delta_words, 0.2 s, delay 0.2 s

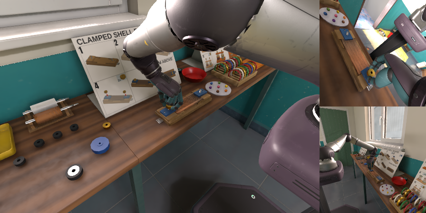R 43 385 477, 0 100 0, 95 0 -31, 19, tips 15 30 124, 24 66 125, 6 64 125, -10 43 56, -22 42 51. Base. Camera 446, 1 64 77, 100 -2 0

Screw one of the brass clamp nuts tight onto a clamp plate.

R right 1 down 7 cw 18 close 16t503524492i498486495m500488495r500499500l501499500 B500500500
